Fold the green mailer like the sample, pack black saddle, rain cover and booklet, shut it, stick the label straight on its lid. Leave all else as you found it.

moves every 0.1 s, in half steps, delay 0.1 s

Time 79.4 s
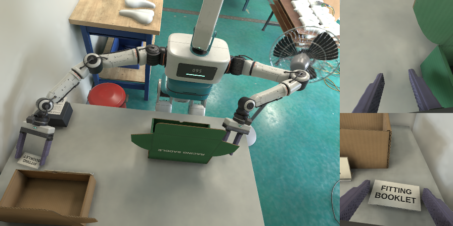C554 R366742340480559422403500524104e425686451 L598731357478576439403475504051e680663429

R500500500500500500496
hold
R500500500500500500496
hold
hold
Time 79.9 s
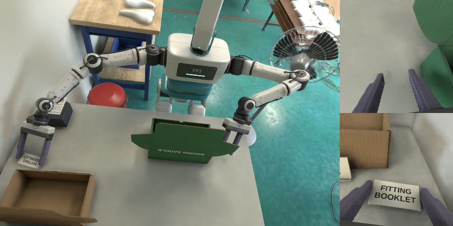C554 R366742340480559422403500524099e425686451 L598731357478576439403475504051e680663429

hold
R501468504
R508438512500498500500
R535440528504492501500
R570460539508486502500
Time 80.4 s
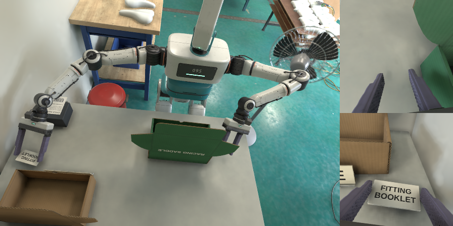C554 R370733343482560422402499522099e423682458 L598731357478576439403475504051e680663429

R595468544506486501500
R609470545506486501500
R616468540504488501500
R620470535504490499500
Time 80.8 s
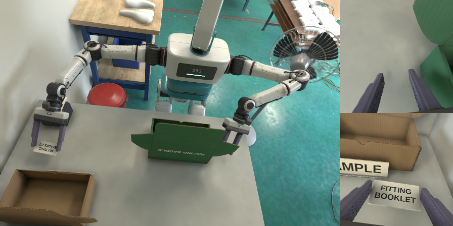C554 R392725353488563423401496513099e420686477 L598731357478576439403475504051e680663429

R623472529502492498500e504522542
R623474525502492498500e503518525
R624476521502492498500e503514515
R625478519502494498500
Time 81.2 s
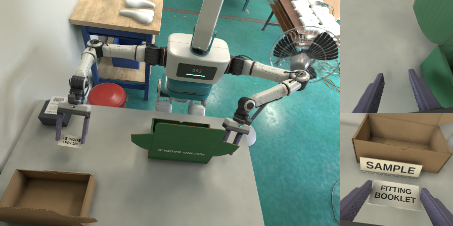C554 R419719358492564423400496508099e421690484 L598731357478576439403475504051e680663429

R625480517502494498500
R626482513
R624482511502496498500
R625482509502496500500
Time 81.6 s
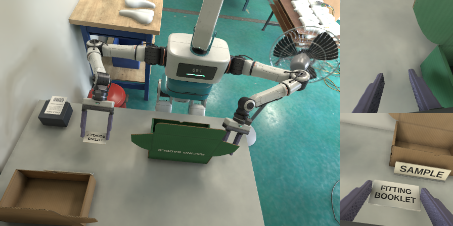C554 R447715361494564424400497505099e421687480 L598731357478576439403475504051e680663429

R625484509500496500500
R625486507
R625488507500496498500
R623490507e523438409
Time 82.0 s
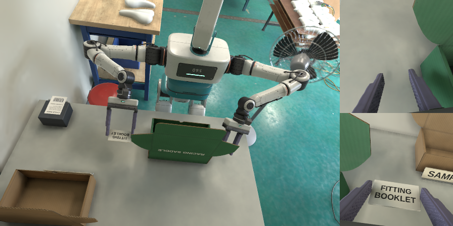C554 R474711363496564424400496503099e422677464 L598731357478576439403475504051e680663429

R623490507498498498500e536430401
R623490507e552428394
R625494507e570430388
R627496509498500498500e586436389
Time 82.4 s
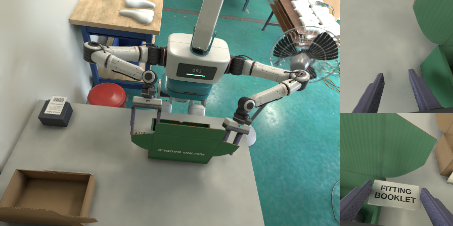C554 R502709364496564423400497502099e433661441 L598731357478576439403475504051e680663429

R627498509e601444394
R624500511498500498500e615452405
R624502513e625462417
R625504515496500499500e633472427
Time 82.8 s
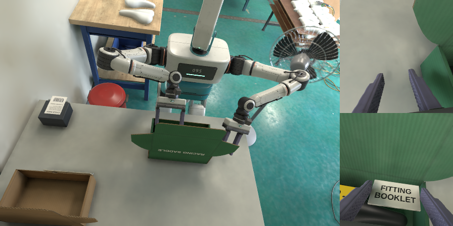C554 R529709367496563422400498503099e458650419 L598731357478576439403475504051e680663429

R625508517494502499500e641482439
R617510518495502497500e635492456
R577510512495502497500
R535508507495502497500
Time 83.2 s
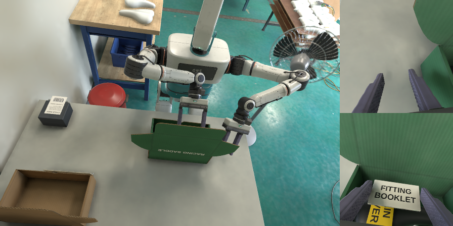C554 R553711370495560420400499506099e486648409 L598731357478576439403475504051e680663429

R510504502
hold
R500500500
hold
R500506500
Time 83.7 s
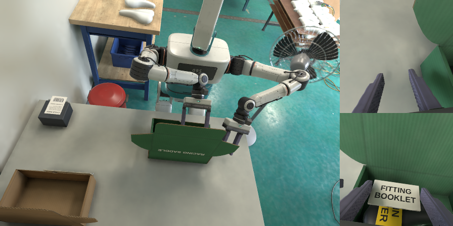C554 R554712370495559419400500506099e488648408 L598731357478576439403475504051e680663429

R502532500
R504556501
R502552498
R500536500500500500514
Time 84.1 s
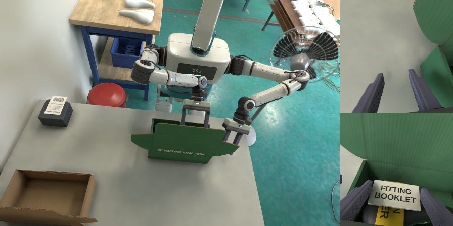C554 R554720370495559419400500506099e491653406 L598731357478576439403475504051e680663429

R500520500
R500506500
hold
hold
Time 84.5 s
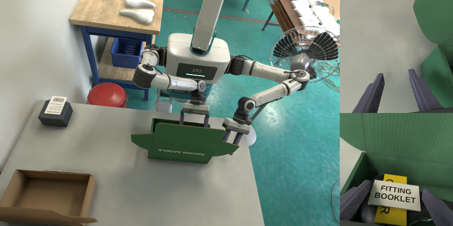C554 R554723370495559419400500506113e491655405 L598731357478576439403475504051e680663429

hold
R500480500 L509492467505514497500
R496464499502498502495 L519482435509530494505
R478470496509488506500e445474519 L518478430511540494500
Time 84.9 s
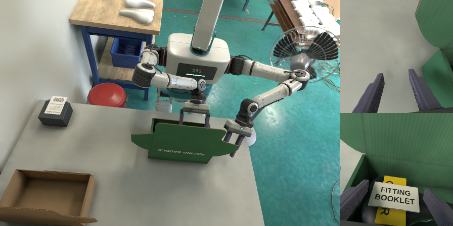C554 R554719370495559419400500506113e489653406 L600730350473579444404477514051e680662429

R457484491517478508500 L514480440509546496500e491512482
R441490488520472510500 L511480445507552495509e491536472
R429496486526466513496 L512484451505560495500e482544460
R424498484530462514500 L513486456503564496500
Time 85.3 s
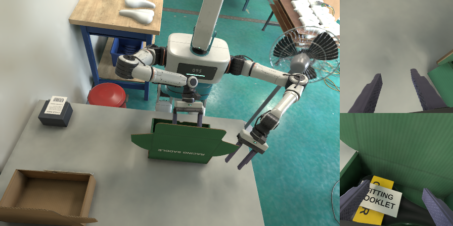C554 R542717368506571430402492484104e465651415 L603725338458583464415478548060e677668423

R427498487528458514496 L513486456500564498500
R435498491526456513500 L513486458498562498500
R433498490525456509496 L508490473498542500500
R427496489522456504500 L504496489498516500500
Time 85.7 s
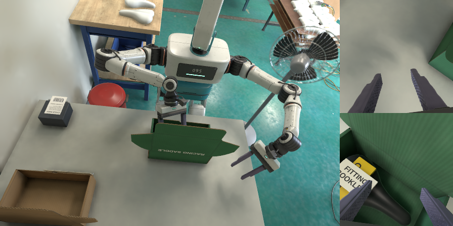C554 R526716365519584450413491452096e444658428 L605723330447583485443478579060e666672411

R448496496514468501496
R480498500
R498502500502498502496
hold
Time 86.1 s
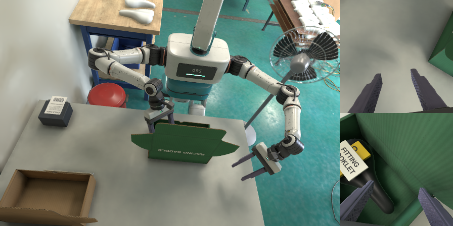C554 R519716365526587459420495440088e438662432 L606723330447583485444479580060e665672411

R500502500500500502496
R500500500
R500496500500500500496 L500496500
R500486500e500482502 L500486500e502484500
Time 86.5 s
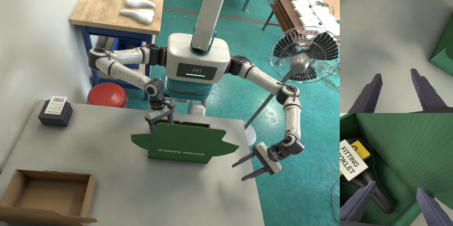C554 R520716365525588459421494439080e439661432 L606722329447584485443479580060e665672411

R500474500500500500496e500468502 L500474500e502470500
R500462500e500460500 L500464500e500462500
R500456500500500500496e500456500 L500456500e500458500
R500446500e502452502 L500446500e500452500
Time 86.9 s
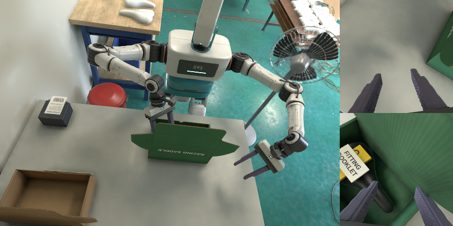C554 R519707365525588459421494439072e439653432 L606714329447584485443479580060e665664411

R500448500500500500496e502454500 L500448500e500454500
R500456500e500458500 L500456500e500456500
R500458500500500500496e500458500 L500458500e500456500
R500458500e500458500 L500456500e500458500
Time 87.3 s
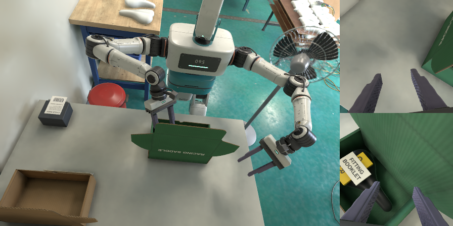C554 R520697365525588459421494439064e439643432 L606703329447584485443479580060e665654411

R500458500500500500496e500458500 L500458500e500458500
R500460500e500458500 L500460500e500458500
R500460500e500458500 L500460500e502458500
R500458500e500458500 L500458500e502458500
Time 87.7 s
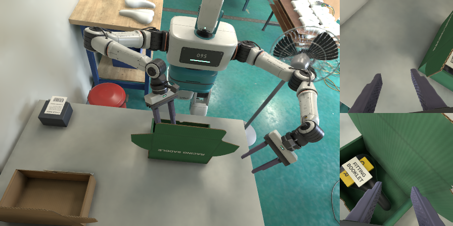C554 R520687365525588459421494439060e439633432 L606694330447584485443479580060e665644411

R500456500e500456500 L500456500e500456500
R500456500e500456500 L500456500e500456500
R500456500e500456500 L500456500e500456500
R500462500e500458500 L500462500e502458500
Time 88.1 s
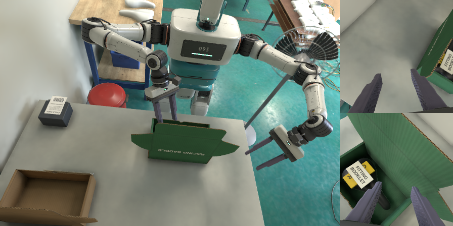C554 R520677365525588459421494439060e439624432 L606684330447584485443479580060e665635411

R500470500e498460500 L500470500e502462500
R500482500e500476500 L500484500e502476500
R500494500
hold
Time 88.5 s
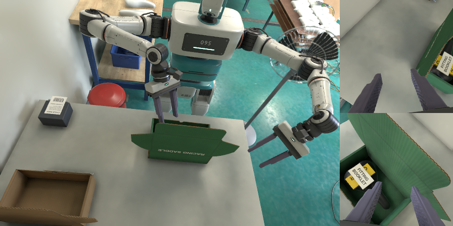C554 R519673365525588459421494439060e439618432 L606680330447584485443479580060e666629411

hold
hold
hold
L500498500 B498500500
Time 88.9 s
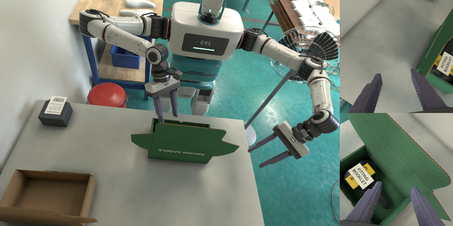C554 R519673365525588459421494439060e439618432 L606680330447584485443479580060e665629411

B488500500
B475500500
B468500500
B472500500
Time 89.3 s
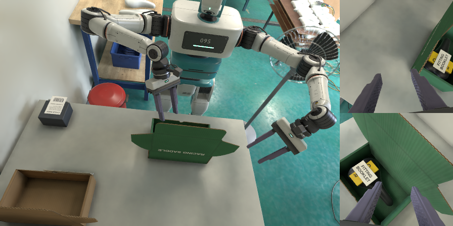C554 R520673374525588459421494439060e439618441 L606680339447584485443479580060e666629420

B486500500
hold
hold
hold
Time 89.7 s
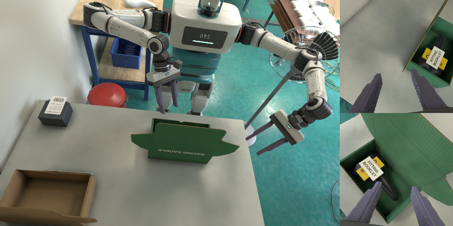C554 R520673377525588459421494439060e439618445 L606680342447584485443479580060e666629423

hold
hold
hold
R476502479504482511500 L491500504489534492500
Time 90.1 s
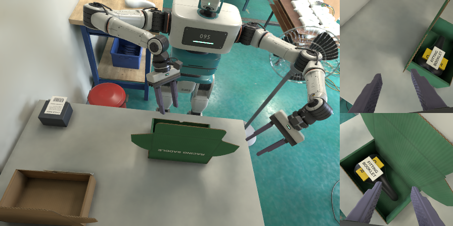C554 R520673377525588459421494439060e439618445 L606680342447584485443479580060e666629423

R452502457508462522500 L479500512480568486500
R446504456515450526500 L469504514479580483500
R450506463523444527500 L465506513480576488500
R441504457523444527500 L471506512485554493500
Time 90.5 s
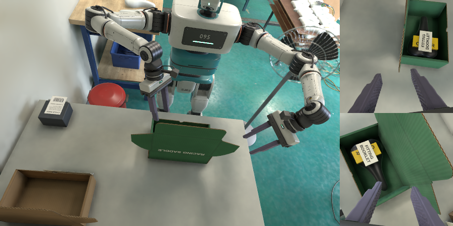C554 R509674368520595478448491415060e445619438 L600680345452588500493497600060e655630416

R429504447521444525500 L482508507493528496500
R419506437518448522500 L491504502498512500500
R419506435512454521500
R440506453507468516500
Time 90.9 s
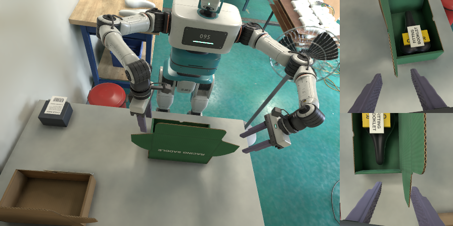C554 R493675356509600498486500401060e459620426 L597682346453588503506500600060e652630415

R466506475502482509500
R484504489
hold
hold
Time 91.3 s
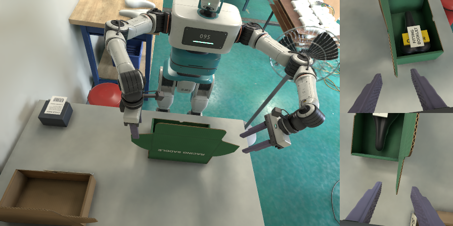C554 R488676353506600500494501400060e463621423 L597681346453588503506500600060e652630415

R500498500500500502500
hold
R500502500500500500486 L498502500500500500487
R500520498 L489516502
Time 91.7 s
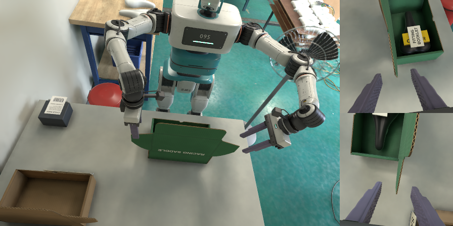C554 R488676353505600500494501400060e463621423 L597681346453588503506500600060e652630415

R502538498498500502475 L481532504498498500476
R502544500 L481540504
R502538500500500500474 L483536503500500500488
R502536500 L484532501
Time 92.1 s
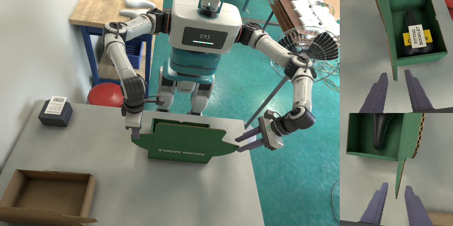C554 R489685353505600499494500400024e461624423 L593689347453588502506500600024e653633415

R502536500500500500476 L484532501500500500476
R500522498 L489520502
R500508500 L496506501
R500506500
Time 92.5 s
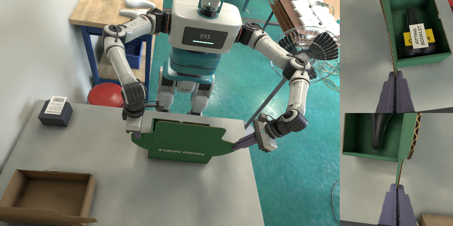C554 R489689352505600499494499400002e460626423 L591693347453588502505501600002e653635414

R500506502500502500500 L496506501502498500500
R503506513498520500500e481492512 L495506513500480500500e534488521
R507508528496544499500e467486524 L494508529498458500500
R509508535496556497500 L492508539496448501500
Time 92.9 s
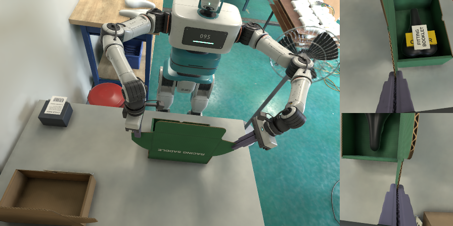C554 R489689355504600496477497403002e456624426 L591693349453588493489503599002e661633419

R515508538495564497500 L488508540496442501500
R519510537495568497500 L483510542497438504500e542462543
R523510535495568495500 L479510543497438504500
R527510530495566495500 L476510538499440506500
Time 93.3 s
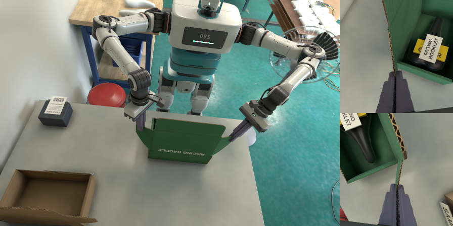C554 R493690364503599489434494425002e448622433 L589694358461586467446507584002e671625429

R527510526495564493500 L473510533499442506500
R528510522495564493500 L469510530499444506500e481492484
R531510519495566493500 L468510528499442506500e468502469
R533510517494566491500 L464512525498440508500
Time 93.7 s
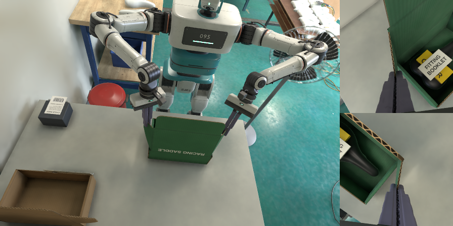C554 R499691369501599483406495465002e447621435 L583695365476583449414506550002e667622426

R534512515492568490500 L457512522498434510500
R534514513490566490500e511486496 L453512519496430511500
R528516514486554489500 L456514516493436513500
R519520516481538492500 L467516514487452512500
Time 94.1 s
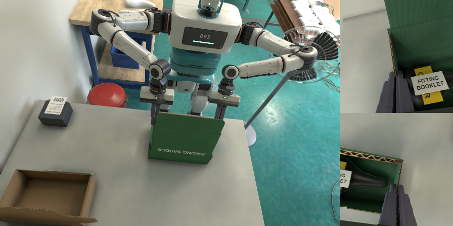C554 R506693372498597474401501511002e448618435 L574697369499578437400500501002e647622414

R506526520476518497500 L486524518478480506500e449516477
R497532524473500503500 L500532522469502502500e472522486
R495534525473494505500 L507534524468508498500
R496528522477494503500 L506532520474508499500
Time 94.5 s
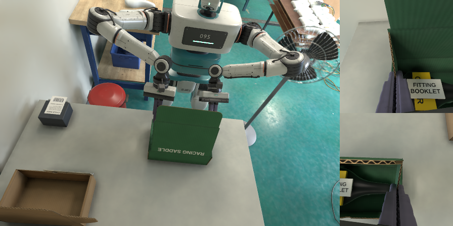C554 R507698377496588453401504515002e443620439 L573702374501561420400496496002e637628410

R498516512489496502500 L502518511488504500500
R499504504500500500500
L500504502502500500500
hold
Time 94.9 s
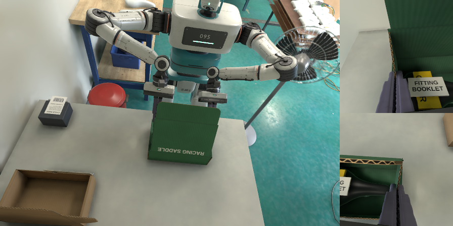C554 R507700378496585447401504513002e442622440 L574704375500555417400496498002e636630409

hold
R500502502502500500522
hold
hold
R502500500
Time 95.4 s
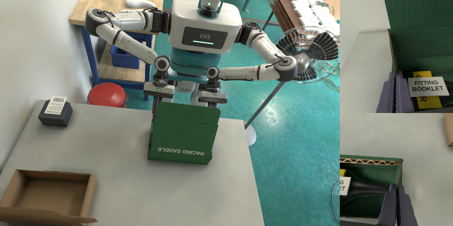C554 R506700379496585448401504513023e442622440 L574704375500555416400496498002e635631409

R500486502502498500511
R491448513503490505500
R479420514504476511520e478466547
R461428492508452522500
